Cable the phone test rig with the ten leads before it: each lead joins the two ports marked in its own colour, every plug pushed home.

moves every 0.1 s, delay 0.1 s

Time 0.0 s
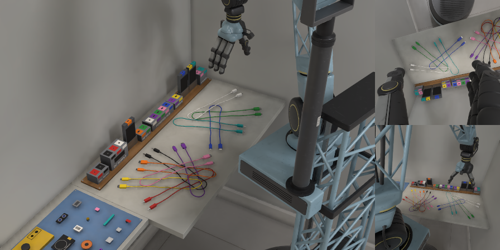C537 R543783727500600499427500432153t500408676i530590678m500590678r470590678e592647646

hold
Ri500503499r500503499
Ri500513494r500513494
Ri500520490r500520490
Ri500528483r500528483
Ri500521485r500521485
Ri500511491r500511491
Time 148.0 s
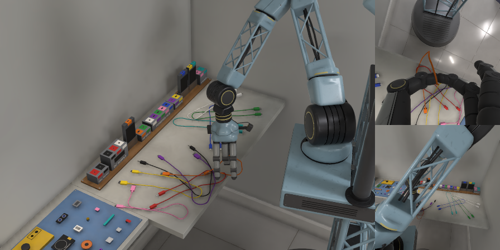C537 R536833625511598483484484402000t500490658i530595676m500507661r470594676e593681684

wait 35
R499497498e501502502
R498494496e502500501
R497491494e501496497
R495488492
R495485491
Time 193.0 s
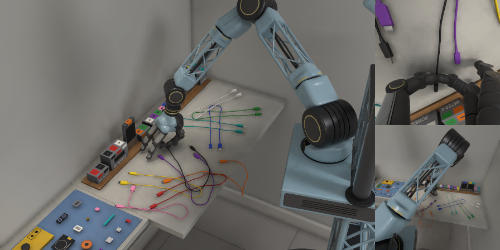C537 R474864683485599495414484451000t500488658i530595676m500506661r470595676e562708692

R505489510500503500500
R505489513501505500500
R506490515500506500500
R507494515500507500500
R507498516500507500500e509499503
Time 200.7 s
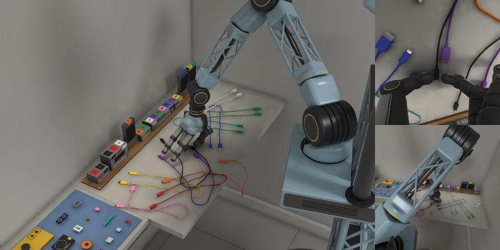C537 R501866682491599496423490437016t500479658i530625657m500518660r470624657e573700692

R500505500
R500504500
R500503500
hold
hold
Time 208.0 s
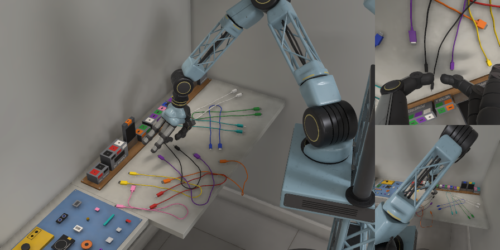C537 R480850675486599493424485437013t500481657i530623658m500516659r470623659e572698690

R473516473503490497500i500503497m500501501r500504496e462515490
R484522484502494498500t500499501i500503497r500503497e472516495
R494518494i500504496
R500510499i500504496r500503497
hold
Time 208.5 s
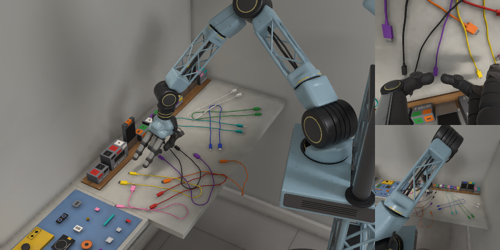C537 R471857665491600495430491429014t500480658i530621660m500517660r470622659e556704686

hold
hold
hold
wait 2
R503503498
R505508496
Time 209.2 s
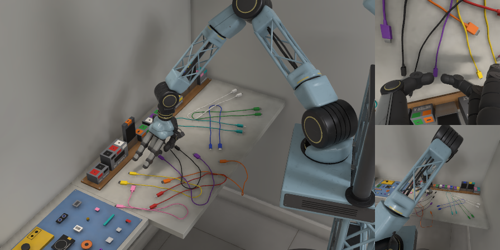C537 R472858665491599495430490429014t500480658i530621660m500517660r470622659e556704686

R506510494
R506510494
R506510495
R504510495
R502510497
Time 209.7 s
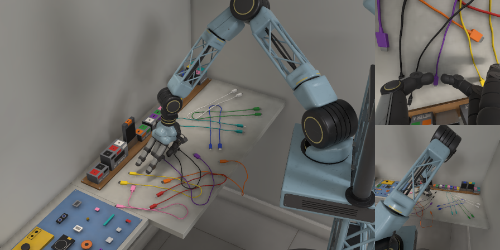C537 R475863662491599495430490429014t500480658i530621660m500517660r470622659e554705685

R501509499
R500508500
R500507500
R500506500
R501505500
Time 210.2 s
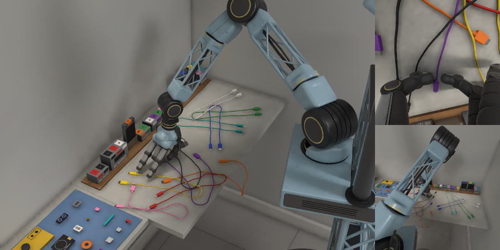C537 R475867662491599495430491429014t500480658i530621660m500517660r470622659e552707685

R501503500
R500504499e500504503
hold
hold
R500503499
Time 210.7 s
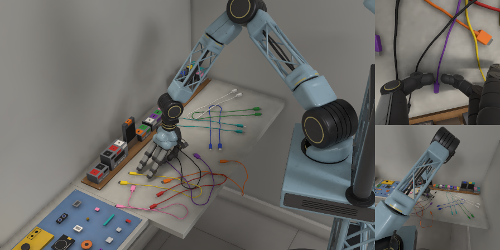C537 R475868662491600496430491429013t500481656i530621660m500517660r470622659e551708685

Rt500498502
Rt500498503
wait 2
Rt500498503
R500502499t500500502i500504497m500499500r500503498
Rt500503501m500495500
Rt500504501
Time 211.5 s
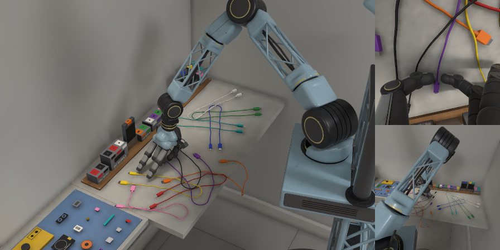C537 R475868662491600496430491429011t500482657i530623658m500516660r470623658e551708685

Rt500504501m500495500
Rt500503501m500495500
Rt500503501m500495500
Rt500503501m500495500
Rt500503501m500496500
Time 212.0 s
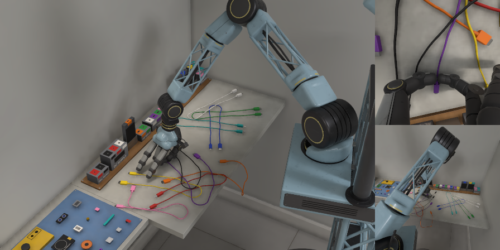C537 R475868662491600496430491429000t500487657i530625657m500508660r470625657e551708685

Rt500503501m500495500
R500499499t500503501m500495500
R500497499t500499500m500498499
R499494499t500505497i500497503m500491494r500497503
R498490499t500509494i500493506m500484489r500493506
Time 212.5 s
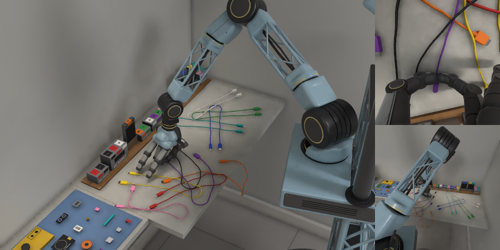C537 R475867661491600496430491429000t500488658i530625657m500507662r470624657e552707685

R494486496t500513493i500493506m500479486r500493506
R489484492500499500500i500492506r500492506
R485484488500497500500i500492506r500492506
R484487487499495500500i500492506m500479485r500492506
R483489486499493501500t500512492i500492505r500492505
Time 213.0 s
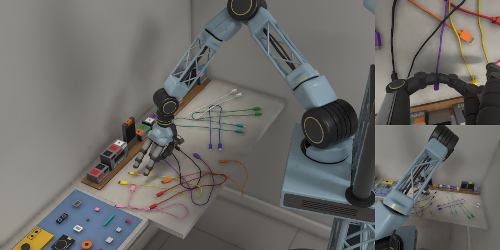C537 R469859657491599495433490426000t500489658i530612667m500507662r470612667e551704683

R482491486499492501500i500492505r500492505e496507502
R481493484499490501500i500492505r500492505
R482495484499489501500i500492505r500492505
R482495484498489501500i500494503r500493504
R483495483498488501500i500497501r500496502
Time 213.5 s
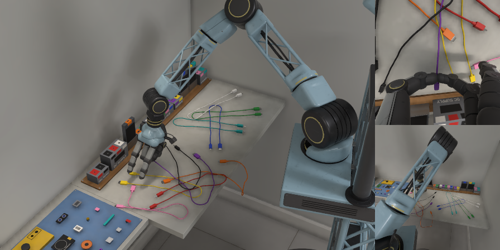C537 R460855649491599491448488416000t500489658i530600674m500507662r470600674e548708684

R483497483498488501500i500498501
R483497483499489501500i500497501r500498500
R484497482499491501500e490512499
R484498481499492501500r500497501e489512498
R484499480499493501500i500498501e487510495
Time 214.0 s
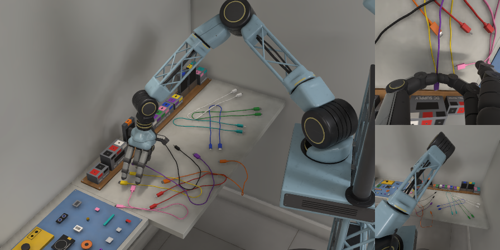C537 R451854639492599487465485408000t500489658i530596676m500507662r470597675e543715683

R485499480500495501500r500498501e486507492
R487499480
R489499482
R492499487
R495500492
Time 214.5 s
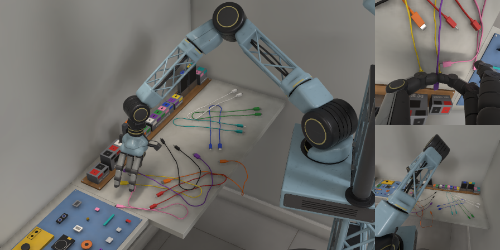C537 R445854630492599487469485406000t500489658i530595676m500507662r470595676e537716679

R498500497
R499500499
hold
hold
hold
hold
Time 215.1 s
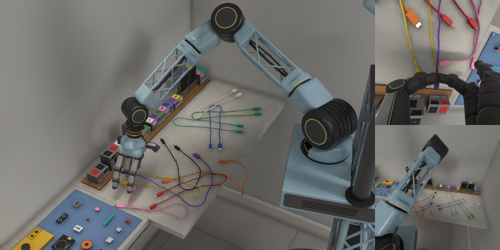C537 R444854629491599486469484406000t500489658i530595676m500507662r470595676e536717678

hold
R502495500
R505489501
R510482504
R514480508
R518481512500503499500
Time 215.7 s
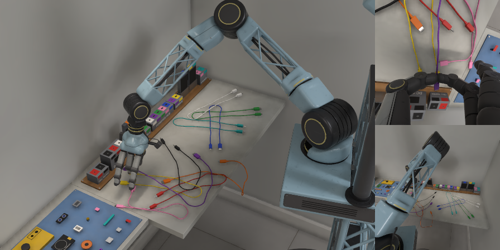C537 R448847631491599487469484406000t500489658i530595676m500507662r470595676e541711679

R521485515499506499500e522484508
R522490517499508500500e523485508
R523494519500510500500e522485506
R523499519500512499500
R522503518500514499500
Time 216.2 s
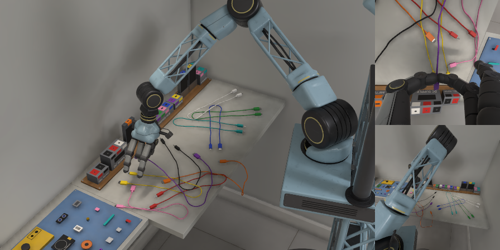C537 R459842640489599488454484412000t500489658i530595676m500507662r470595676e552702682

R522507519500514499500
R520510518500514500500
R519514518500514500500
R517517518500514500500
R516520516500512500500e501500501
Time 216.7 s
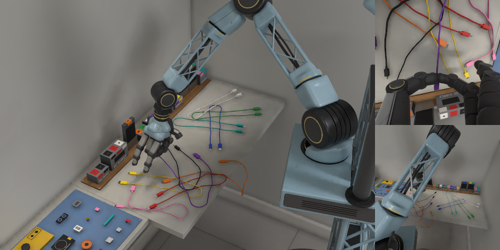C537 R469849650487599491433484427000t500489658i530595676m500507662r470595676e556697681

R514521514500510500500e499503502
R512524513500508500500e495506502
R510525511500506500500e493508501
R507525509e491511502
R505524507e491512503
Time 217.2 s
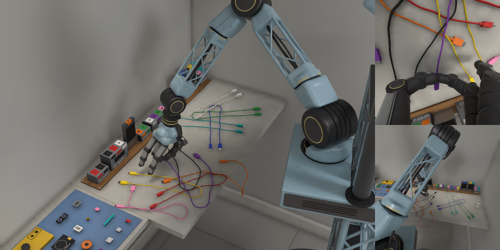C537 R475861656486599492424484437000t500489658i530595676m500507662r470595676e554701683

R503518505e493510502
R502512503e495507501
R500504501t500507495i500508496m500487490r500508496e498502500
Rt500498498i500517491m500501495r500517491e499500499
Rt500491500i500528482m500511498r500522487
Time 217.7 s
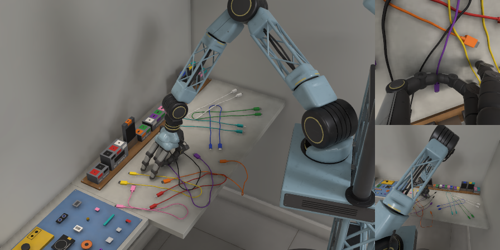C537 R476867657486599492425484436000t500488658i530602673m500507661r470602673e552704684

R500500500500501500500t500490500m500512499r500522485
Ri500511491
Ri500505496m500504501
Rt500499500i500504496r500503497
R500499500t500499500i500504497m500501500
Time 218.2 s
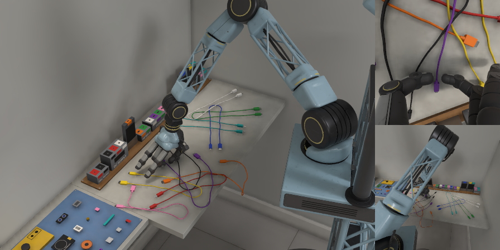C537 R476867657486599492424484437017t500479657i530623658m500519660r470624658e552704683

R500495500t500498501
R501490500
R502484499t500499501
R503482498
R502487498
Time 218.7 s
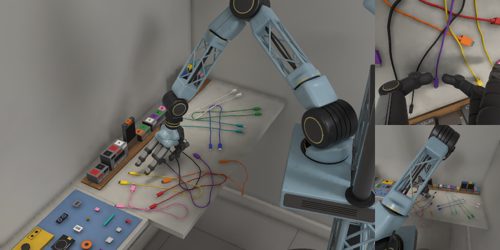C537 R476861657486599492424484437019t500478658i530624658m500519660r470625657e555700682

Rt500501500
R500500500
hold
hold
hold
